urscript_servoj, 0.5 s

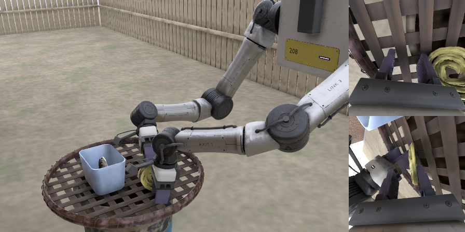R joints 25 12 -10 79 61 -80 25, 584 -143 487, 22 74 -64, -18 -61 -77, 38. L joints 53 -4 -68 48 42 -73 33, 604 -49 428, 16 -5 -99, -28 -96 0, 45. Torso joints 24. Camera 992 780 1052, -44 -82 -38, -88 48 -3
servoj([0.4330, 0.2085, -0.1784, 1.3784, 1.0646, -1.3877, 0.4356]) # right
rq_move(151) # right
servoj([0.9314, -0.0669, -1.1950, 0.8374, 0.7383, -1.2735, 0.5714]) # left
rq_move(133) # left
set_torso([0.024])

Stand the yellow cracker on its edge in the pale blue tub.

servoj([0.5010, 0.2186, -0.3012, 1.3833, 0.8761, -1.4649, 0.5879]) # right
rq_move(205) # right
servoj([0.9309, -0.0669, -1.1951, 0.8390, 0.7383, -1.2741, 0.5724]) # left
